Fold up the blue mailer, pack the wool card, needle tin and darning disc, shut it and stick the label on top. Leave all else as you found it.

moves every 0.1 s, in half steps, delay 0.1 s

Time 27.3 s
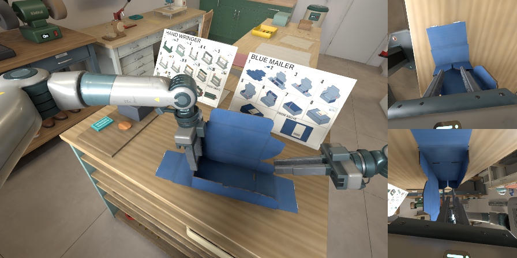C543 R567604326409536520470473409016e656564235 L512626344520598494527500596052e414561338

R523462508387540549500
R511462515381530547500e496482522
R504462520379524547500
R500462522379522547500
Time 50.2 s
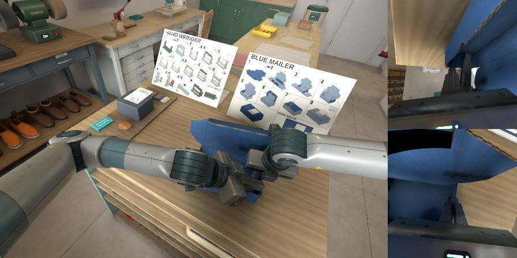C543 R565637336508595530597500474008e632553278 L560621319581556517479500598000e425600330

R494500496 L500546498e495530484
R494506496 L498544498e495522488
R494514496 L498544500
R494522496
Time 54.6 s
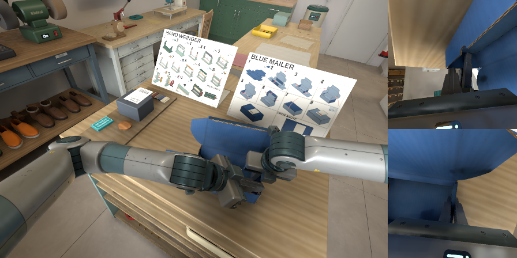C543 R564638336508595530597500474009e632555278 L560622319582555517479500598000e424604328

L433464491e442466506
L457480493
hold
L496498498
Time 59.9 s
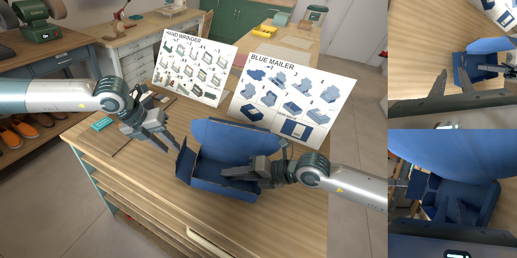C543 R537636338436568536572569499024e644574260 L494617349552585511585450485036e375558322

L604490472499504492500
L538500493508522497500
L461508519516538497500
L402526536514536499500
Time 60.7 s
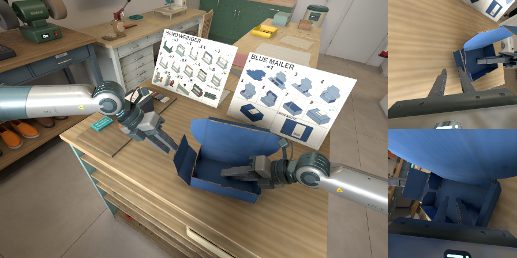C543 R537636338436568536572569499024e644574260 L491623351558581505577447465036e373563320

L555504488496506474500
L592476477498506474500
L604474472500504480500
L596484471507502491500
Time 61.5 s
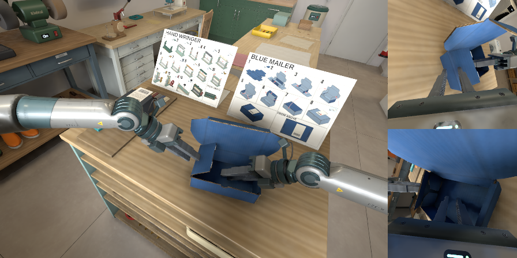C543 R537636338436568536572569499024e644574260 L511624346567574507570440461035e381569325

L527526492511488535500
L514530501511488535500
L504532506509488533500
L503534510509488533500
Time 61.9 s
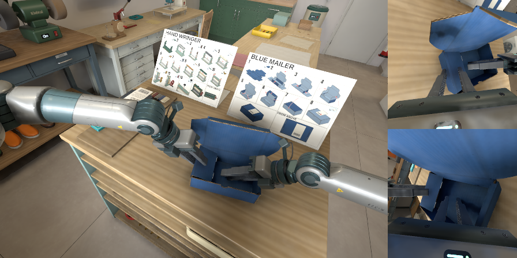C543 R537636338436568536572569499024e644574260 L515627344551584515582457463037e394565332

L503542512509488535500
L505540516511486539500
L505540518511486543500
L506540520514486545500
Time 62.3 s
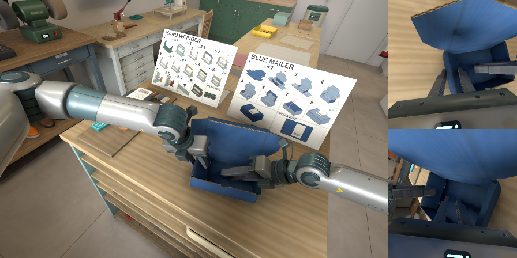C543 R537636338436568536572569499024e644574260 L516633346532592522592476468037e408562337

L504536522513486543500
L501526516510490529500
L501514510505494516500
hold
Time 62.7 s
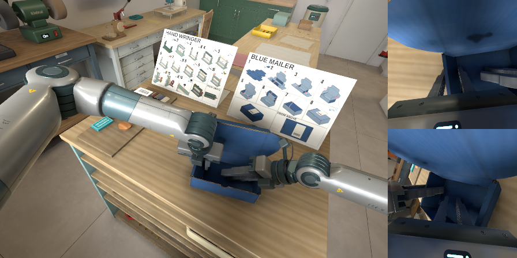C543 R537636338435567536572570499023e644574260 L517638349509595530596500474037e427559340

hold
hold
L486492505500500500490
L475486508500500500490
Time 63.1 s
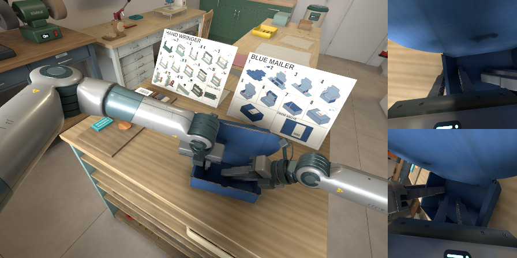C543 R537636338435567536572569499024e644574260 L517639349508595530597501474035e429559341

L476484506500500500490
L482486505502498500490
L486494503502498502477
hold
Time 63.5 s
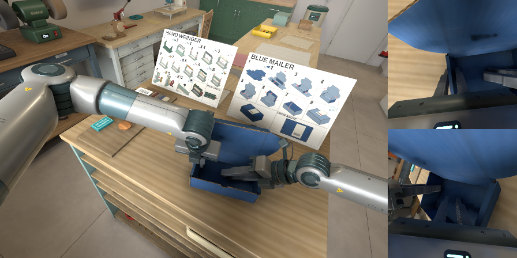C543 R537636338435567536572570499024e644574260 L514637350508595530597500474013e425558340

L500498500500500502500
hold
hold
L498498500500500500500
hold
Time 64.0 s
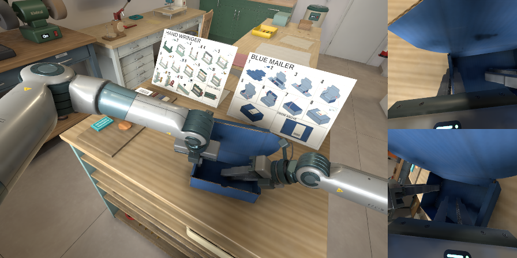C543 R537636338435567536572569499024e644574260 L514637350508595530597500474009e425558340

hold
hold
hold
R498482496498500498476
R492446495496502500500
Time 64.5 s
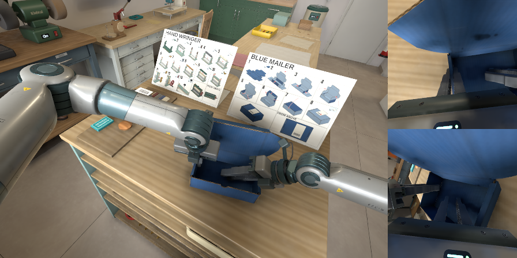C543 R537636338435567536572569499024e644574260 L514637350508595530597500474009e425558340

R470416480495514510500
R445406464492528525500 L498498496
R424422446489540537500e502548478
R415436440487546543500e492594475
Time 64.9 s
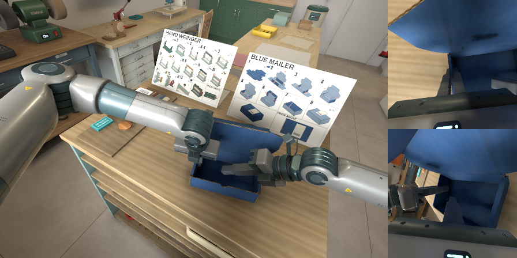C543 R532624335434564539566574490000e645571259 L513637350508595530597500474009e425558340

R414452452489544543500e473614488
R416468476491536535500
R416488502494524525500
R418508526
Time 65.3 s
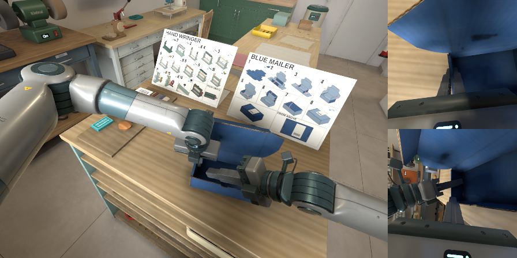C543 R519617328432552551544585471000e642587257 L514637350508595530597500474009e425558340

R432526531
R458542521
R483548507
R496548498 L500502498
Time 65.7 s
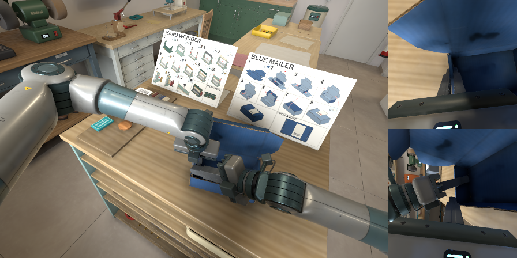C543 R508622332432550553540586469000e632597264 L513637350508595530597500474009e425558340

R500542498 L502508496
L502516496
L500524496e504512500
L500530496e506514500
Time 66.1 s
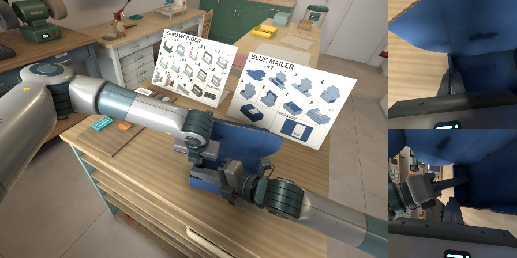C543 R508623332430547555537588472000e632601262 L513637350508595530596501474009e425558340

L500530496
L500530496
R498518498 L500524496
R500494496 L500516496
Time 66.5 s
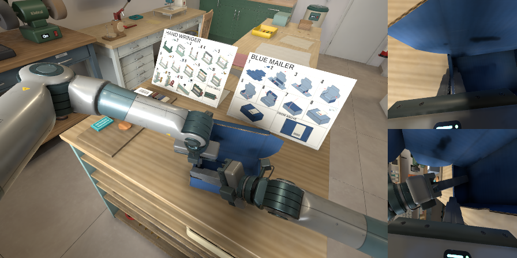C543 R508623332430546555537589472000e632601261 L513638350508595531597500474009e425558340

R517472485 L498510496
R543458463e545448480
R553456456e553448464
R541470465e540462469
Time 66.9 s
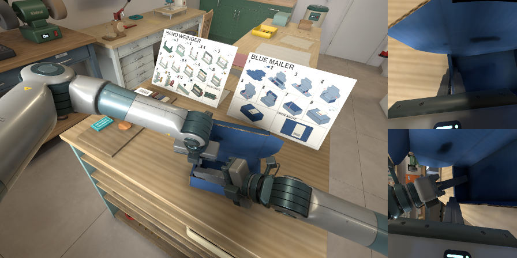C543 R512619330432550554539587469000e634597261 L513638350508595531596500474009e425558340

Re519480484
hold
hold
hold
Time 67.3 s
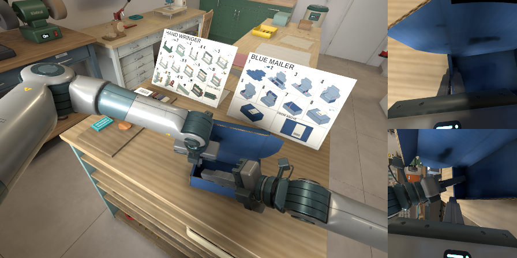C543 R516617326432550553540587469000e639593257 L513638350508595531597500474009e425558340

hold
hold
R500502498
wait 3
R541496489499486484500
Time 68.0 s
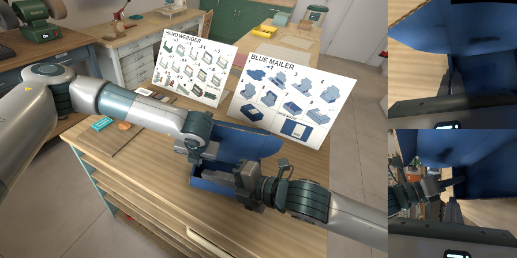C543 R516617326432550553540586469000e639593257 L513638350508595531597500474009e425558340

R585492479497472466500
R622486472498464454500
R634484470498460450500
R638482469496458450500
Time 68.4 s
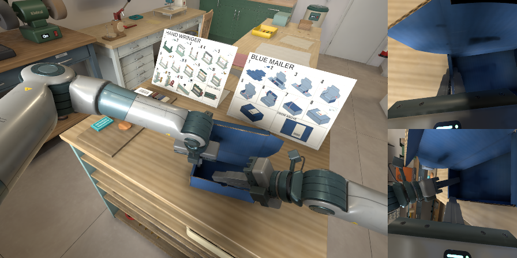C543 R527617324434560545555579474000e646578254 L514638350508595531597500474009e425558340

R638482471496456448500
R637478475494458452500
R637476483493462456500e514440473 L498508496
R638474493491466463500e512452475 L498500496
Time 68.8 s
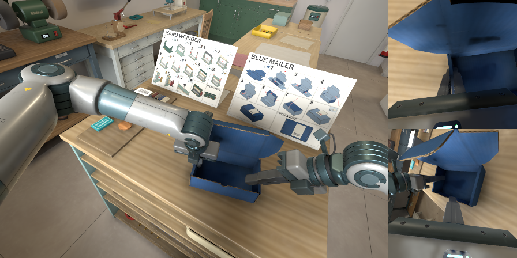C543 R551614320445578530580560489000e653561245 L514638350508595531597500474009e425558340

R639474503489470467500e507460487 L500490498
R637472509490472469500e502468494 L500480498
R635472510490474469500e498470502 L500472498e500488500
R625472510492476473500 L498470498e500480502
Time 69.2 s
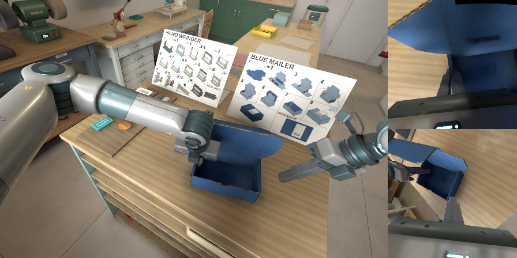C543 R574610320458589517590543502000e654554241 L514637350508595530597500474009e425557340

R607476508492480475500 L496472498
R571484507 L498478500
R536490501
hold
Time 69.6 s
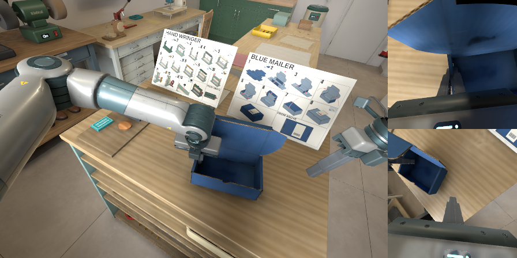C543 R592606322468594509594531512000e654550241 L514633350507595530597501474009e425554340

hold
R498498498500498498500
hold
hold
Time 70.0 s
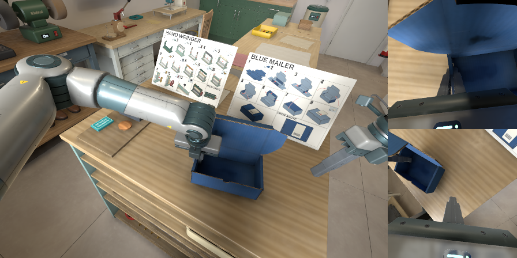C543 R594606322470595508595529513000e654550241 L514632350507595530597501474009e425554340

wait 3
R496498498 L496498498
hold
hold
B500502499
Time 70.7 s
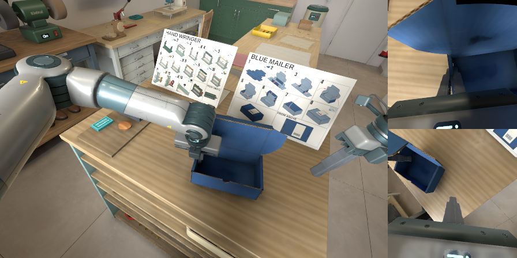C543 R594606322470595508595529513000e654550242 L514632350507595530597501474009e425554340

B501509494
B502519487
R494496500 B503529479
B503539473
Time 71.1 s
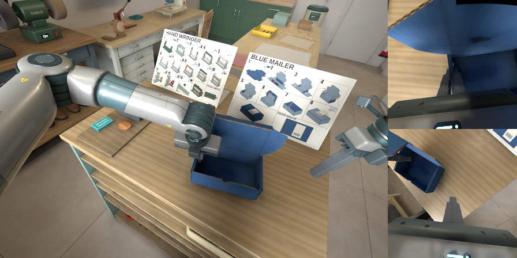C543 R593606321470595509595529511000e651550240 L513632351508595530596501472009e424554343

B504547468
B506554463
B507559458
B507563455
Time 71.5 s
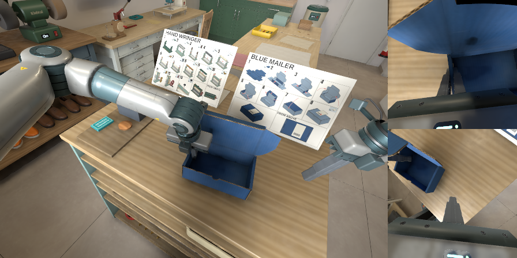C543 R585605318471595511596529503000e636550232 L508632355511595529593501464009e419554355

B508566453
B508568452
B508568452
B508567453
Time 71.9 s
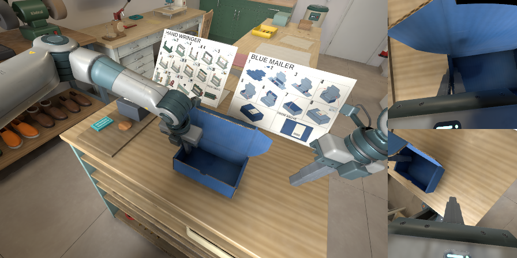C543 R572606314473595516595529487000e605550219 L502632362515595527586501449009e414554379

B508564455
B507559459
B506553463
B505546467
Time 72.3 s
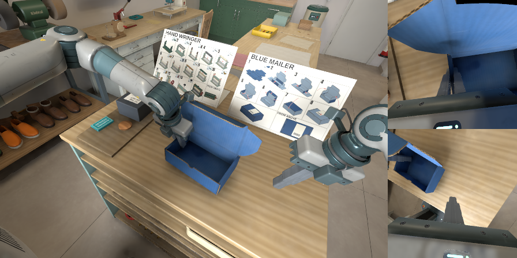C543 R562606312475595519593529476000e587550215 L498632369518595525580500440009e413554393

B503538473
B502529480
B502519486
B501509493
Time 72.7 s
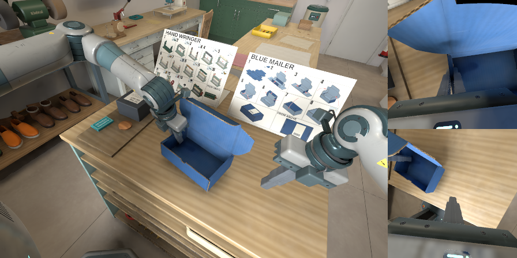C543 R554606312477595521591529469000e572550213 L495632374520595523574500433009e413554404

hold
hold
hold
hold
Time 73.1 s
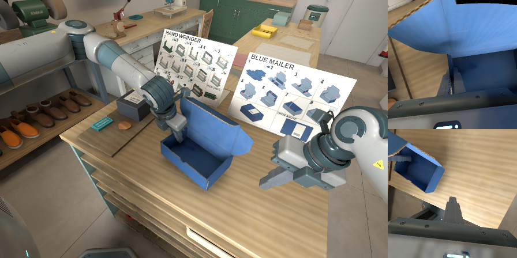C543 R554606312477595521590529468000e570550213 L496632374521595523574501432009e413554406

hold
L496498500
hold
hold
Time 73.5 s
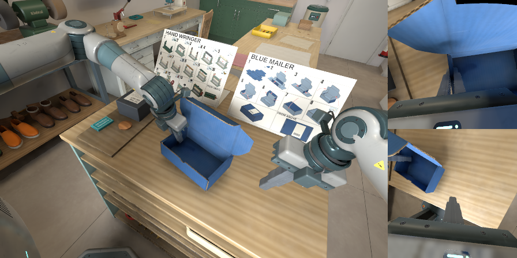C543 R554606312477595521590529468000e570550213 L496632374521595523574501432009e413554406

R494498500 L482506497500496500500
R488498505500498500500 L468514496500494500500
R485498507500496500500 L466520497500494500500
R485498509 L474522498
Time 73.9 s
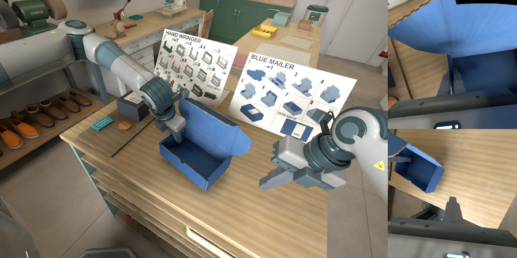C543 R553606312477595521590529468000e570550213 L494633373520595524575501433009e412554406

R487498507500496500500 L486526497
R488498505 L492528499
R492498503 L496520498
hold
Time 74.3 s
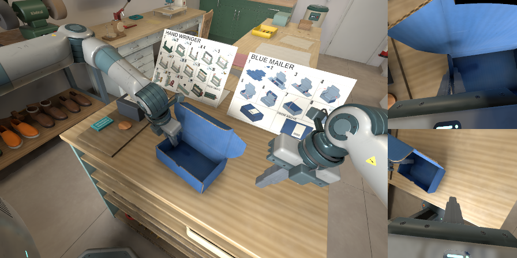C543 R551606313476595520591529470000e570550215 L491638373520595524576501435009e411557407

hold
hold
L496504500498500500540
L496496498498500500540
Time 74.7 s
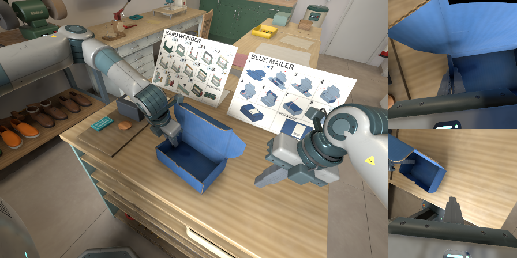C543 R551606313476595520591529470000e570550215 L491638373521595524576500435009e410558407

L491458491498500500540
L480414479
L468386474
L454386475500498500500
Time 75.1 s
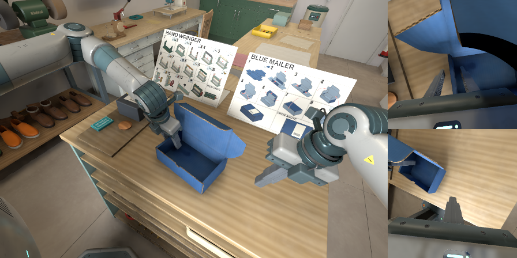C543 R551606313476595520591529470000e570550215 L490633372520595523576500435049e410555407

L430408501500488500500
L410436531500478502500
L404458562500470502500e409470521
L412470579500462502500
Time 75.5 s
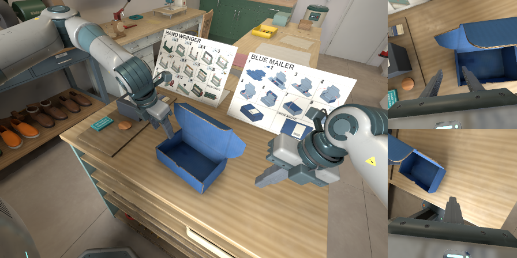C543 R551606313476595520591529470000e570550215 L480617371519595525579500439063e402545409

L437480595502450500500
L462486605502436500500
L485492616502428502500
L497494623502424502500
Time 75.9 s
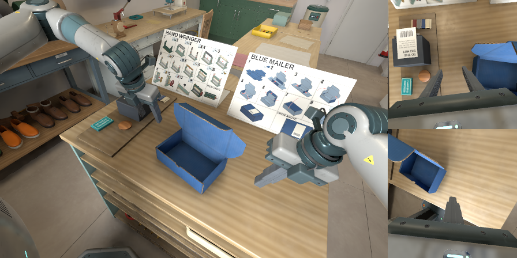C543 R551606313476595520591529470000e570550215 L469613386512595529592500462063e389542412

L504496624502422502500
L504496624504422500500
L504494624504422500500
L503494622504422500500e538500493
